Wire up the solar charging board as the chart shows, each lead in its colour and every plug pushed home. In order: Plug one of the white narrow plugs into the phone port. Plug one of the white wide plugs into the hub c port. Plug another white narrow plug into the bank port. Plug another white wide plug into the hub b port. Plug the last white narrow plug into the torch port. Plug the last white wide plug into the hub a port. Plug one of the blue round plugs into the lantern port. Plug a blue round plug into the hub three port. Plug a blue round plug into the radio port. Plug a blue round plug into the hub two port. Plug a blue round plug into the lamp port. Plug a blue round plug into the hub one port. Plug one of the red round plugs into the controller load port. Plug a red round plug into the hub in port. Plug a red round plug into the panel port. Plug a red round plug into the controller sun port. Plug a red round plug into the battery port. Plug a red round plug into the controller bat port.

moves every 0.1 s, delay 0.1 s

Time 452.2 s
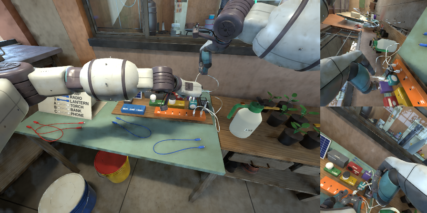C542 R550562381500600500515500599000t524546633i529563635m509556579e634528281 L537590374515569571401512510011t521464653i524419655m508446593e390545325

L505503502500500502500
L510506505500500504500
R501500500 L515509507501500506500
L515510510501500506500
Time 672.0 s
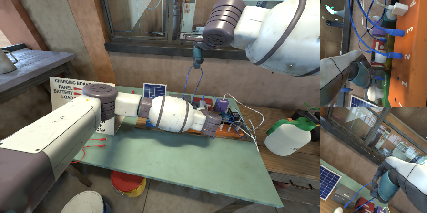C542 R541553384505596529515471594000t524549634i528565636m509556579e633527283 L546626383452561563436525428000t519451653i525431656m509444578e443569334

L499510500501500500500
L499511500
L498511500500500499500
L498510500500500499500
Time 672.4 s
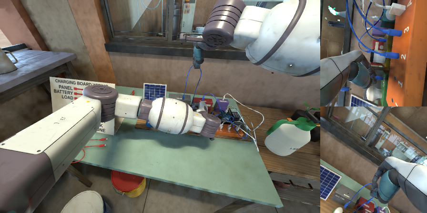C542 R541553384505596529515471594000t524549634i528565636m509556579e633527283 L546627383453560565436527428000t519449653i525430656m509444578e442571333

L498508499501500499500e498501500
L499508498501501499500
L499507499499500501500
L500505501496500503500
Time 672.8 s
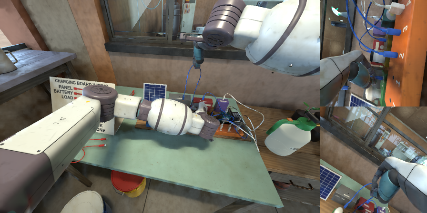C542 R541553384505596529515471594000t524549634i528565636m509556579e633527283 L545627382455559566436530429000t518449653i525430656m509444578e442570333

hold
hold
hold
L499503500
L499501500
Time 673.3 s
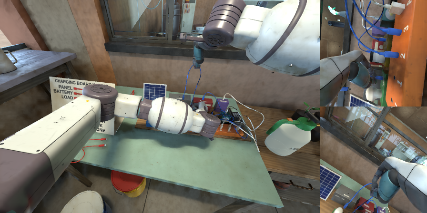C542 R541553384505596529515471594000t524549634i528565636m509556579e633527283 L546627383453560565436527428000t519449653i525430656m509444578e442569334

hold
L500501499
hold
hold
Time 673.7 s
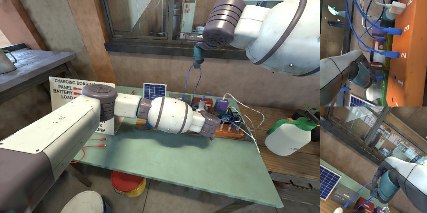C542 R541553384505596529515471594000t524549634i528565636m509556579e633527283 L545627383453560564436526428000t519449653i525430656m509444578e442569333

hold
Lt503495498i501510496m500501503
Lt502506500i499498499m500502509
Lt502514500i498490499m500500510
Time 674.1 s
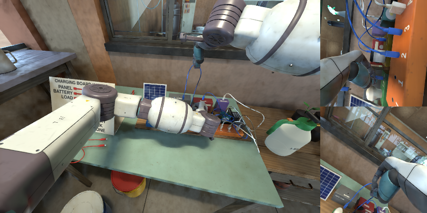C542 R541553384505596529515471594000t524549634i528565636m509556579e633527283 L545627383453560564436526428000t520450653i525430656m509444580e442569333

Lt502514500i498489499m500502510
Lt501512500i498490499m499500507
Lt500504500i499496500
hold
